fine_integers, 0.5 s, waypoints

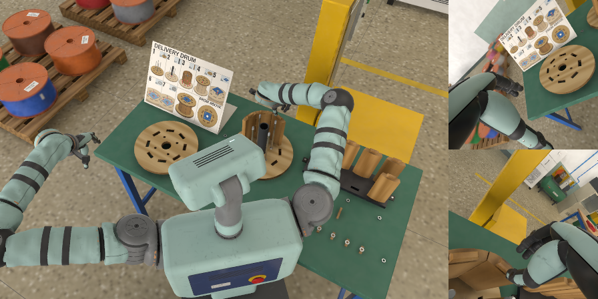R 561 -315 215, 0 -1 -100, 46 -89 1, 27, tips 12 20 104, 18 60 105, 3 59 105. L 398 380 346, 0 0 -100, -94 34 0, 81, tips 13 10 103, 18 -89 104, 3 -90 105. Base. Camera -323 62 1289, 57 -9 -82, -18 -98 -1
56092,-31497,21462,30458,7463,-30,2724,1240,1950,10422,1766,5961,10528,303,5907,10475,39791,38008,34609,-18070,25699,-44,8060,1268,1032,10331,1781,-8905,10425,343,-8954,10524,0,0,0

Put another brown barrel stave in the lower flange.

49957,-37162,22588,31400,-347,-42,3498,1239,1559,10422,1767,6351,10527,303,6297,10475,39820,37994,34603,-18066,25691,-30,8060,1268,1032,10331,1784,-8905,10426,343,-8954,10524,0,-3,2
